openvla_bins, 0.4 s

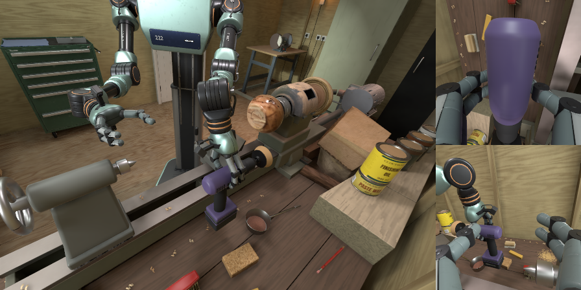R -210 -41 489, 83 36 -42, -56 49 -67, 80, tips 0 -49 146, 12 48 147, -12 47 147. L 30 93 552, 16 89 43, -60 -26 76, 42, tips 0 32 145, 12 -27 146, -12 -27 147. Camera 1413, 8 -80 -59

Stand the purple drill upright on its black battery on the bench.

124 127 130 126 127 133 162 128 128 128 128 128 128 128 128 128 152 164 169 125 119 129 55 128 128 128 128 128 128 128 128 128
